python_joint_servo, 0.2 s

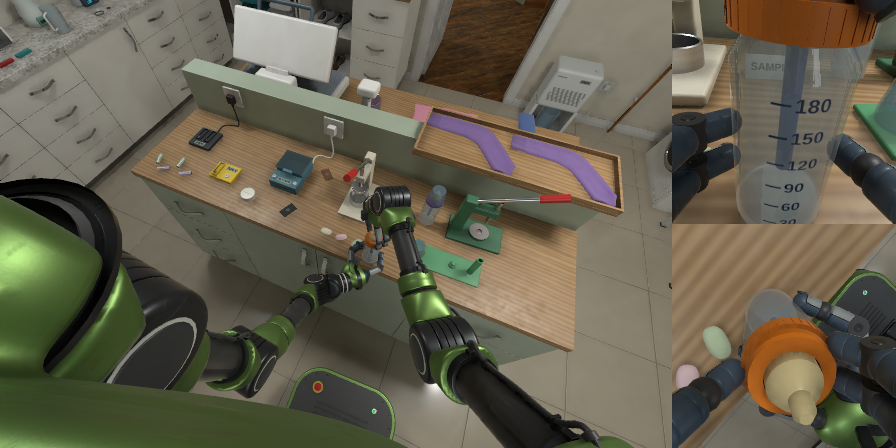R joints -30 26 68 7 -64 166, 575 76 132, -12 -10 -99, -73 -67 15, 48, tips 0 -32 145, 12 32 146, -12 34 146. L joints -7 -1 55 114 -49 -35, 565 75 48, 96 -19 -19, -19 -98 1, 50, tips 0 34 145, 12 -33 146, -12 -33 146. Torso joints 817. Base. Camera 98 25 948, 50 19 -85, 35 -94 0
right.servo_j([-0.525, 0.447, 1.195, 0.130, -1.112, 2.899])
right.gripper.move(0.048)
right.move_thumb(0.000, -0.032, 0.145)
right.move_index(0.012, 0.032, 0.146)
right.move_middle(-0.012, 0.034, 0.146)
left.servo_j([-0.124, -0.021, 0.959, 1.987, -0.858, -0.603])
left.gripper.move(0.050)
left.move_thumb(0.000, 0.034, 0.145)
left.move_index(0.012, -0.033, 0.146)
left.move_middle(-0.012, -0.033, 0.146)
torso.move(0.817)
base.move(0.000, 0.000, 0.000)

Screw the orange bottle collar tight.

right.servo_j([-0.527, 0.448, 1.195, 0.123, -1.111, 2.912])
right.gripper.move(0.050)
right.move_thumb(0.000, -0.034, 0.145)
right.move_index(0.012, 0.034, 0.146)
right.move_middle(-0.012, 0.036, 0.146)
left.servo_j([-0.133, -0.024, 0.964, 2.000, -0.841, -0.610])
left.gripper.move(0.035)
left.move_thumb(0.000, 0.001, 0.134)
left.move_index(0.012, -0.004, 0.137)
left.move_middle(-0.012, -0.003, 0.136)
